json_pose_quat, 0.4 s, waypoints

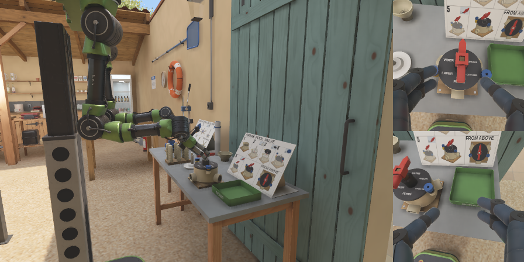R 486 -223 1038, 69 15 -71, 21 -98 0, 57, tips 0 -38 145, 12 37 147, -12 37 147. L 538 -8 1043, 64 1 -77, 0 -100 -1, 67, tips 0 42 145, 12 -41 147, -12 -41 147. Base. Camera 74 -1171 1329, 37 91 -17, 92 -38 -1
{"right": {"position": [0.486, -0.223, 1.038], "rotation": [0.043, -0.919, -0.098, -0.379], "gripper": 0.057, "thumb": [0.000, -0.038, 0.145], "index": [0.012, 0.037, 0.147], "middle": [-0.012, 0.037, 0.147]}, "left": {"position": [0.538, -0.008, 1.043], "rotation": [0.004, -0.940, 0.001, -0.340], "gripper": 0.067, "thumb": [0.000, 0.042, 0.145], "index": [0.012, -0.041, 0.147], "middle": [-0.012, -0.041, 0.147]}, "base": [0.000, 0.000, 0.000]}

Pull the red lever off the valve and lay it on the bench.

{"right": {"position": [0.484, -0.218, 1.040], "rotation": [0.041, -0.918, -0.100, -0.382], "gripper": 0.058, "index": [0.012, 0.036, 0.146], "middle": [-0.012, 0.036, 0.146]}, "left": {"position": [0.535, -0.002, 1.044], "rotation": [0.001, -0.940, 0.000, -0.341], "thumb": [0.000, 0.043, 0.145]}, "base": [0.008, -0.017, 0.014]}
